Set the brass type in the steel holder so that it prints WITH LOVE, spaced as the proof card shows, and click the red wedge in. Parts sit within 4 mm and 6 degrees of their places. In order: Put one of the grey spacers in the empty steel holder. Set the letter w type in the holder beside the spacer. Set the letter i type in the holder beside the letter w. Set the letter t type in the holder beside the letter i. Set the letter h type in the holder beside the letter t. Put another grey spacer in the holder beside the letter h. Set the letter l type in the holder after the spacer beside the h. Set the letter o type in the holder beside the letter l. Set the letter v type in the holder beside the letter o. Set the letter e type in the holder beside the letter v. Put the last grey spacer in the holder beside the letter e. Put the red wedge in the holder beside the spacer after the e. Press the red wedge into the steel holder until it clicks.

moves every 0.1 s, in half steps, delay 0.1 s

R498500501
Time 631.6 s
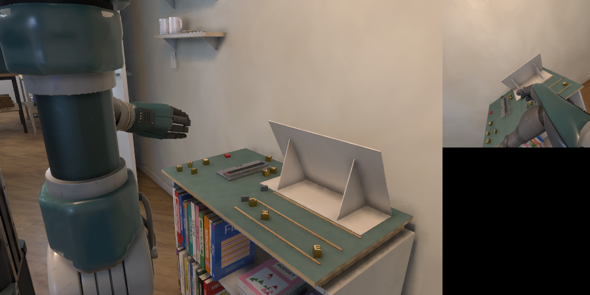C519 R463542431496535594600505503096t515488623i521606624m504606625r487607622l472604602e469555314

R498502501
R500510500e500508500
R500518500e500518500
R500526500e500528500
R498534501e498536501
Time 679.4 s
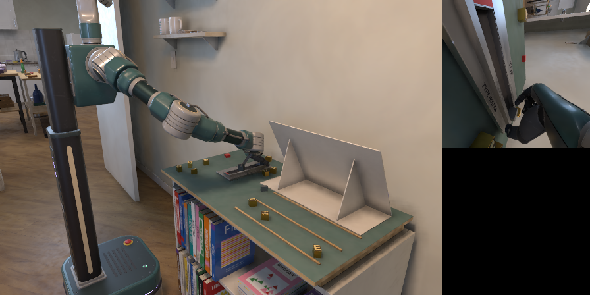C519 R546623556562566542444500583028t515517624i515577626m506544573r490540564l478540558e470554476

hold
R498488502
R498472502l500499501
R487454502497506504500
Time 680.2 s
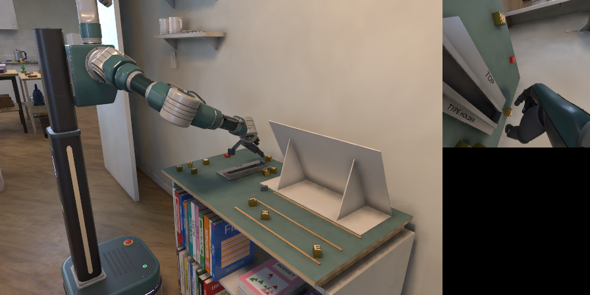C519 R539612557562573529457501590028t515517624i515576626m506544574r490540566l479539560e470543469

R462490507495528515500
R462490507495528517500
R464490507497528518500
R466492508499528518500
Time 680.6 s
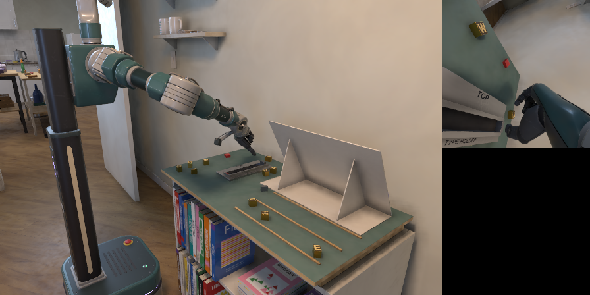C519 R532610558557581514476500597028t515517624i515576626m506544574r490540566l479539560e472534466

R466494508499530518500
R460494508498538522500e491518494
R454492507501548529500e489528496
R450492506504554531500e492520498
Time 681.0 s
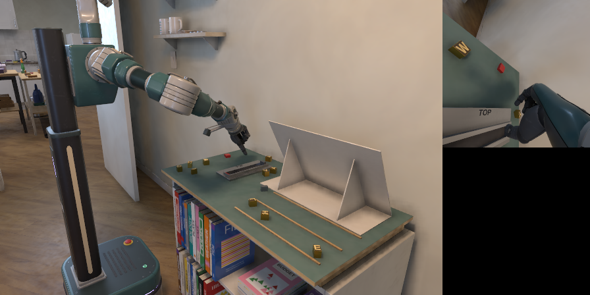C519 R524609559546589500501500600028t515517624i515576626m506544574r490540566l479539560e471534466

R449492508506554532500
R450494506510554533500
R452494505512554531500
R450496505515554529500
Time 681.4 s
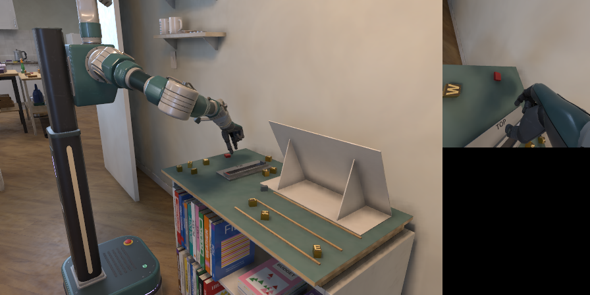C519 R513608559521597491540500592028t515517624i515576626m506544574r490540566l479539560e470537466

R448496504517554528500
R446498504522554525500
R445498501524554523500
R441500501524552521500
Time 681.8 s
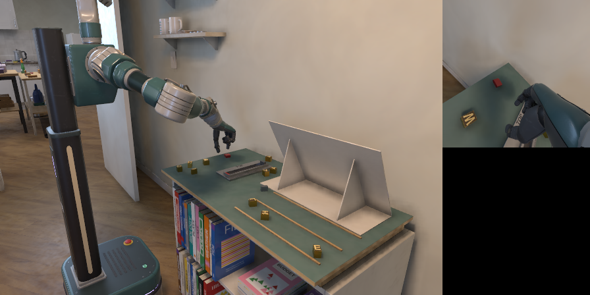C519 R501608561500600501573499569028t515517624i515576626m506544574r490540566l479539560e468539464

R438500502527552518500
R436504506526548513500
R438512506522542510500
R456518508517530507500
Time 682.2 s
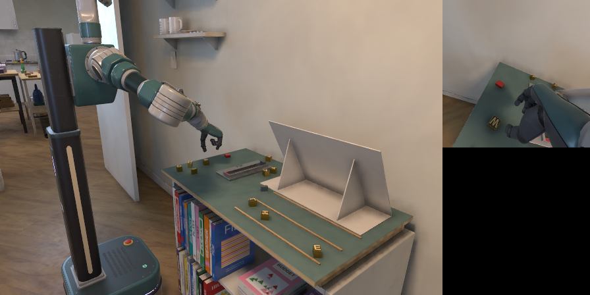C519 R488608562492597521593499538028t515517624i515576626m506544574r490540566l479539560e464541461

R478522508511520504500
R491516506506510503500
hold
R498500500
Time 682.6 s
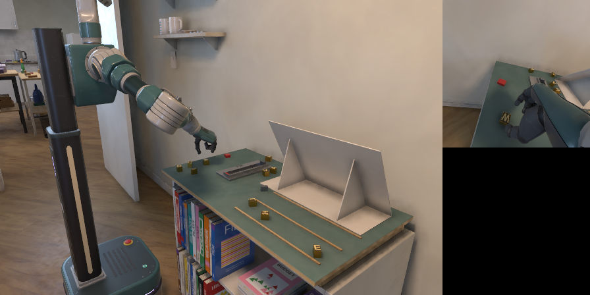C519 R484612563492595529597500525028t515517624i515576626m506544574r490540566l479539560e463546461

hold
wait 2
R498510502500498498500
R497524504
R497540507500494500500e500514508
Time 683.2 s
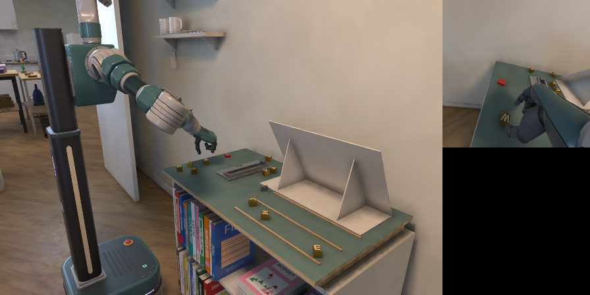C519 R484613563492595529597500526028t515517624i515576626m506544574r490540566l479539560e462546461

R495546513500492500500
R496540511500494500500
R494528509500496500500
R495514505
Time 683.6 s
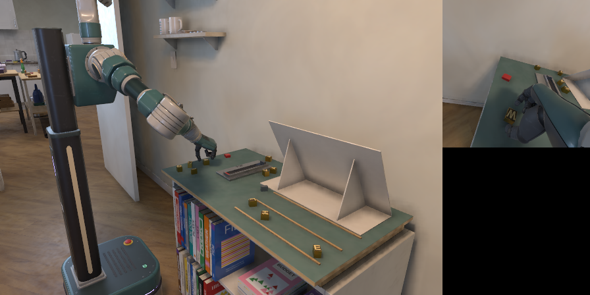C519 R483621565491595529595500530028t515517624i515576626m506544574r490540566l479539560e462551464

hold
hold
R500498500
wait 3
Rt500505500i500495500
hold
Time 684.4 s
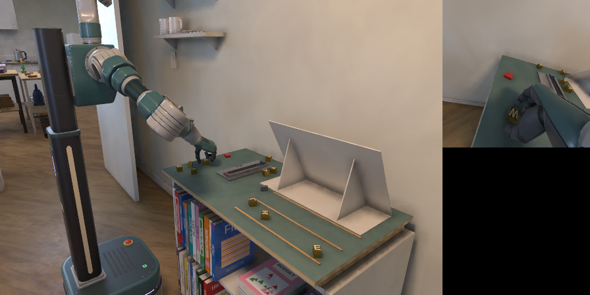C519 R483623566491595529595500531028t515517624i515576626m506544574r490540566l479539560e462552464

Rt500505500i500495500
Rt500504500i500494500
Rt500504500i500494500
Rt500504500i500494500
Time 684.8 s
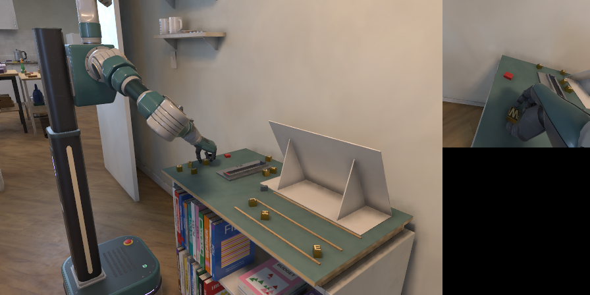C519 R483623566491595529595500531019t515523624i516570626m506544574r490540566l479539560e462552464

Rt500505500i500494500
Rt500505500i500498500
Rt500501500i500497500
Rt500504499i500493498l500500499
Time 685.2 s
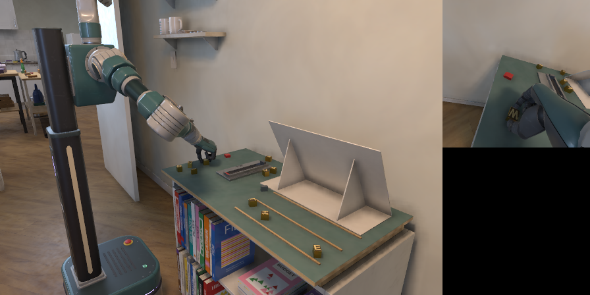C519 R483623566491595529595500531012t515527625i515564626m506544574r490540566l479539560e462552464

Rt500508498i501489497m500500497r500500497l501500498
Rt501512497i502487496l501500497
R498490500m500500497r500500497
R498474500t501513496i502487496m500500497r500500497l501500497
R511456498502506498500m500500497r500500497
R530444494502516500500t501512497m500500497r500500497l500500498
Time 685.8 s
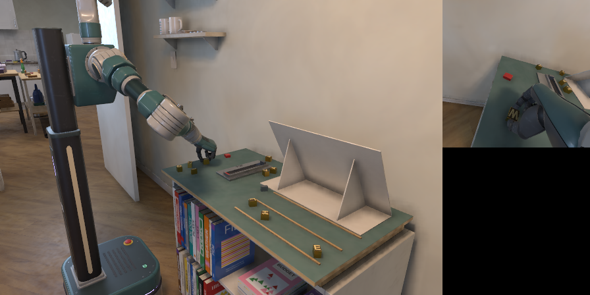C519 R483621566491595529595500531011t515528624i516563626m506544570r490540562l479539556e462551464

R553446488500530500500m500500497r500500497l500500498
R570460485500542500500
R579478483500550500500t501513497m500500497r499501498l500501498
R577486482500552500500
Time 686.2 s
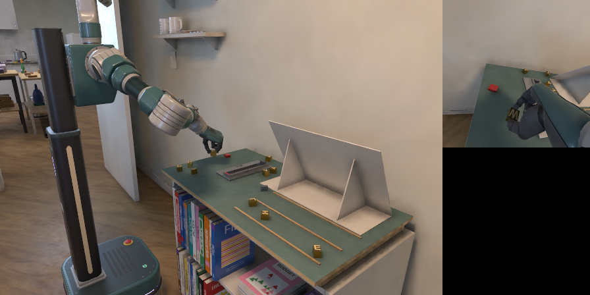C519 R494611563497595531599500511011t515527624i516563626m506544566r491540559l479539554e464548464

R574490484500554500500m500500497r500501498e514524531
R572490484500556500500t501512497m500501498l500501499e517528540
R572492484500556500500e515532546
R572494486498556498500r499501499l500501499e516532552
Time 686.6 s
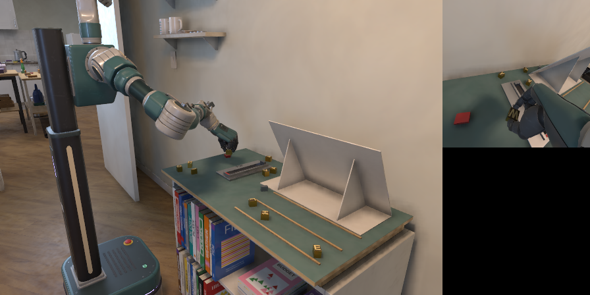C519 R512609560508595530596501471011t515528624i516563626m506544563r490541557l479540552e467553471

R574496484498556498500
R576496484500554500500
R576500484500550500500
R574506484500544500500
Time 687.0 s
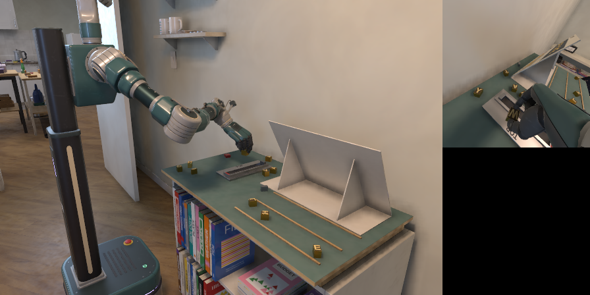C519 R529609556519595524576501436011t515528624i516563626m506545563r490542556l478541551e470560483

R558514487500534498500
R530522494498522498500
R506522499498510498500
hold
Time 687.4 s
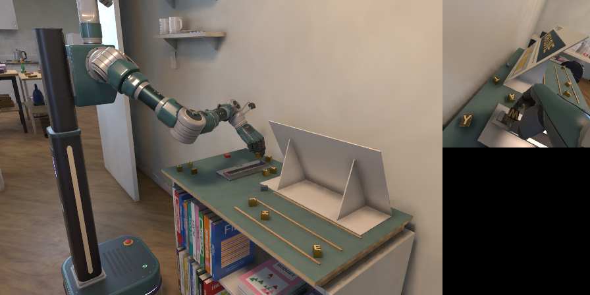C519 R541612553524595518558500418011t515528624i516563626m506545563r490542556l478541551e473564493

hold
R498498500500500500500
hold
hold
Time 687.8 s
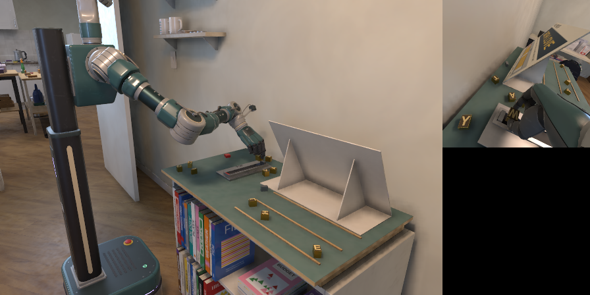C519 R542614553525595517556500417011t515528624i516563626m506545563r490542556l478541551e473564494

hold
R498502500505500505500
R500510500512502511500
R500518498511502508500
R498524498507500503500
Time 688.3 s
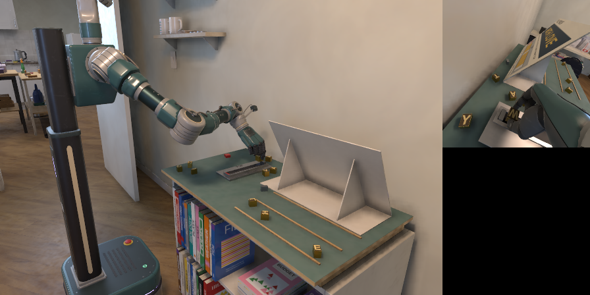C519 R542615553521595521556506417011t515528624i516563626m506545563r490542556l478541551e472564494

R498520498
R498510498500500500500
R500504500494500497500e505496507
R502502502491500494500
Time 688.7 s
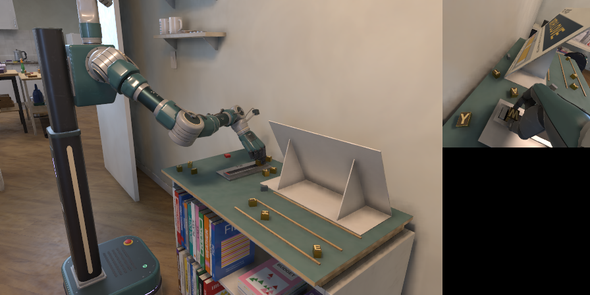C519 R542619553520595524555509417011t515528624i516563626m506545563r490542556l478541551e471566493

R503502507487500491500
R502504509487500491500
R499504506491500494500
R497504504495500495500
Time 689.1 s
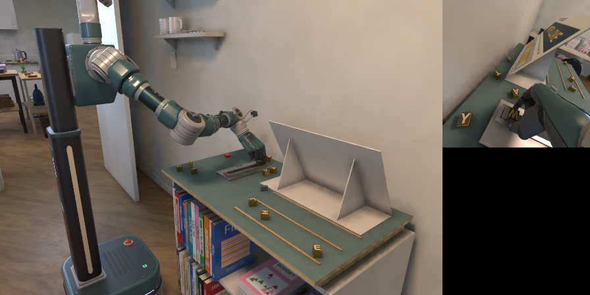C519 R543621554524596516556500417012t515527624i516562626m506545563r490542556l478541551e472566497

hold
hold
hold
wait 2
Rt501506499i501494499r500501500
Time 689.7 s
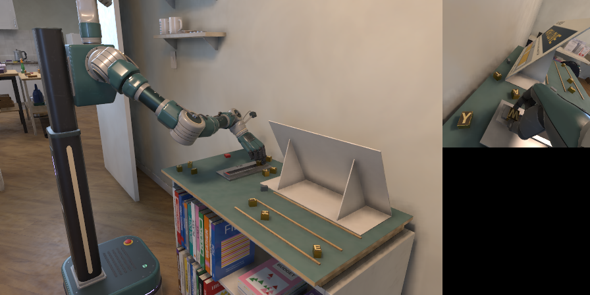C519 R543621554526595514556497417012t515527624i516563626m506545563r490542556l478541551e472566498

Rt501500500i500499500r500500499
Rt500499500i500501500r500499500
Rt500498500i500501499r500499500
Rt500497500i500502499
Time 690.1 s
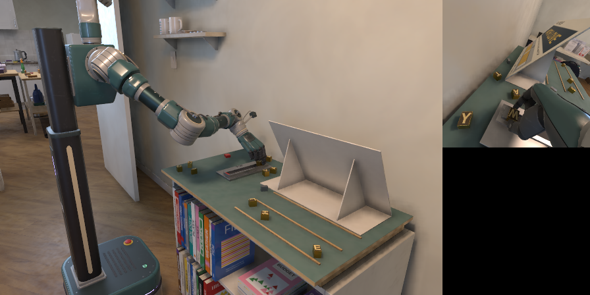C519 R543621554526595514556497417013t515527624i515565626m506545563r490541556l478541551e472566498

R496502501t500496500i500502500r500501500
Rt500490500i500509500m500499504r500499502l500500502
Rt500487500i500510500m500498507r500499506l500499503
Rt500491500m500498508r500499505l501498506
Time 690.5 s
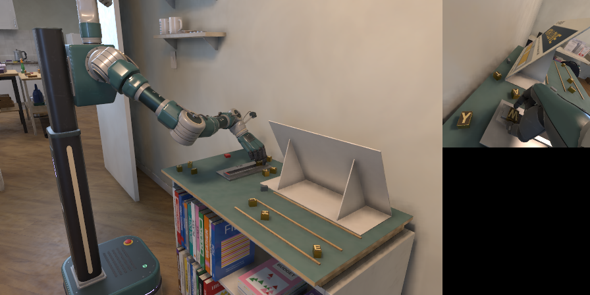C519 R543621554526595514556497417022t515520624i515571626m506544565r490541557l478541552e472566498

Rt500499500m500500506
Rt500503500m500501504r500501504l500500503
Rm500501503r500500504l500500502
Rr500500502l500500502
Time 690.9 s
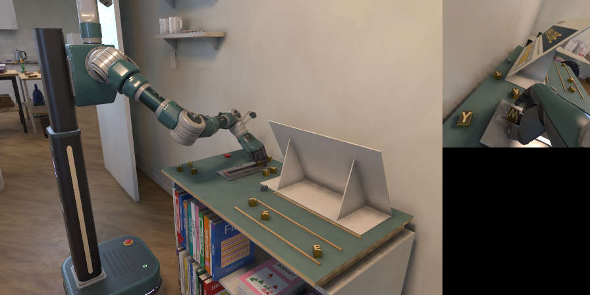C519 R543621554526595514556497417028t515517624i515576625m506544573r490541563l478539557e472567498

Rr500500502
R498496500r500500501
hold
R498488502
R498474502
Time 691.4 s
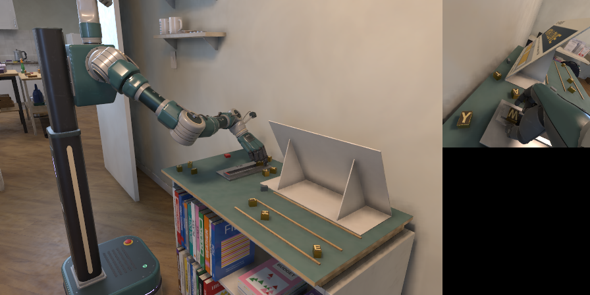C519 R543621554526595514556497417027t515518624i515576625m506544574r490540566l478539559e472566498

R484456497500496500500
R461446490500486500500
R438452482500472500500
R421468476500460500500e482462405
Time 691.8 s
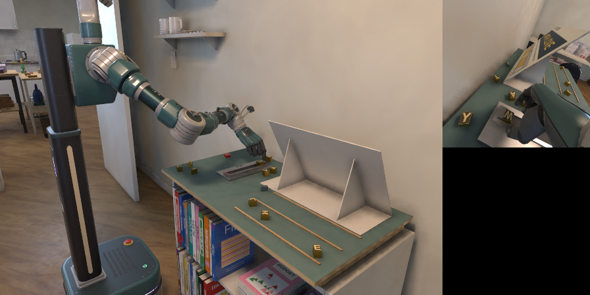C519 R539613553526595515560497420027t515518624i515576625m506544574r490540566l478539559e472564493

R413482477500454502500e477452400
R413490477500450502500e474442403
R416494480502448502500
R419496478500446502500
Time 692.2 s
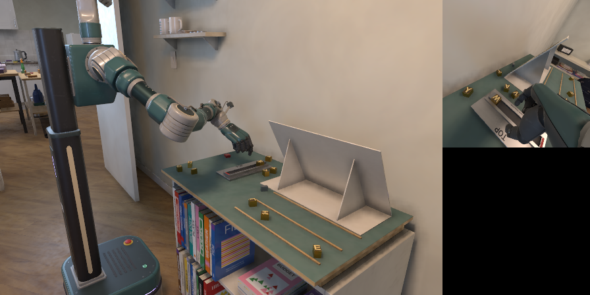C519 R522608548519595523582497442027t515518624i515576625m506544574r490540566l478539559e467555473

R421496478500444502500
R422498481500444502500
R420500480502446502500
R420500480502446502500
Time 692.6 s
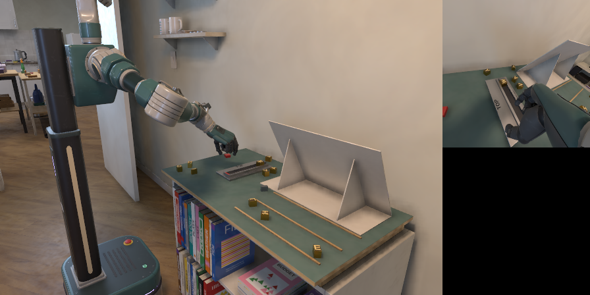C519 R505607544508596528598498479027t515518624i515576625m506544574r490540566l478539559e462537457

R416500480500446502500
R414500479500448502500
R414504481500452502500
R418508482500458502500
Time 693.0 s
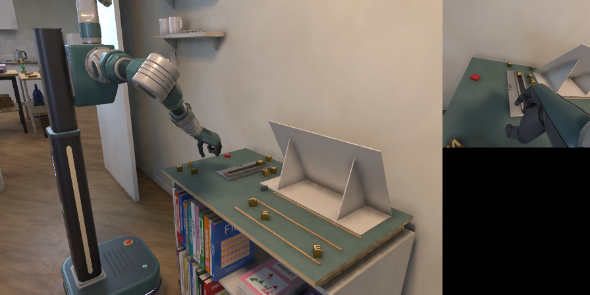C519 R487607540496595530598499518027t515518624i515576625m506544574r490540566l478539559e458517451

R433516489500468502500
R462524499500480502500
R483522505
R495510503500496500500
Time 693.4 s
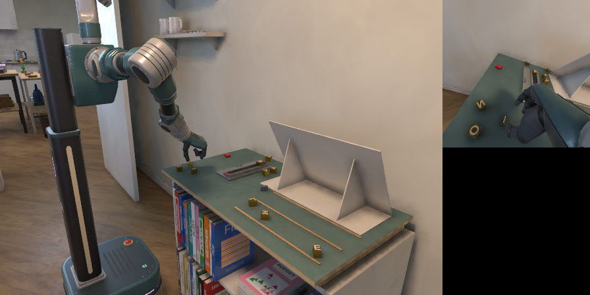C519 R473610537488595527591500541027t515518624i515576625m506544574r490540566l478539559e457511450

hold
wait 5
R500498502
hold
R500500502
